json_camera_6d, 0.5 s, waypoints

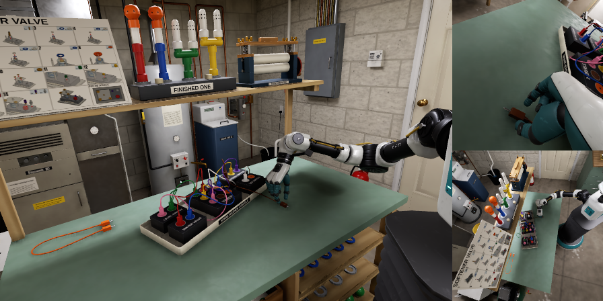R 219 189 1001, 17 97 19, -77 25 -59, 16, tips 15 25 124, 15 68 126, 7 44 74, -10 40 66, -22 39 59. Base. Camera 547, -6 -94 -32
{"arm": {"position": [0.219, 0.189, 1.001], "rotation": [0.618, 0.048, -0.785, -0.768, 0.252, -0.589], "gripper": 0.016, "thumb": [0.015, 0.025, 0.124], "index": [0.015, 0.068, 0.126], "middle": [0.007, 0.044, 0.074], "ring": [-0.010, 0.040, 0.066], "little": [-0.022, 0.039, 0.059]}, "base": [0.000, 0.000, 0.000]}

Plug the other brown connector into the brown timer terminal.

{"arm": {"position": [0.223, 0.204, 1.003], "rotation": [0.615, 0.046, -0.787, -0.770, 0.249, -0.587], "gripper": 0.015, "thumb": [0.015, 0.026, 0.125], "index": [0.015, 0.068, 0.126], "middle": [0.007, 0.044, 0.074], "ring": [-0.010, 0.040, 0.066], "little": [-0.021, 0.039, 0.059]}, "base": [0.000, 0.000, 0.000]}
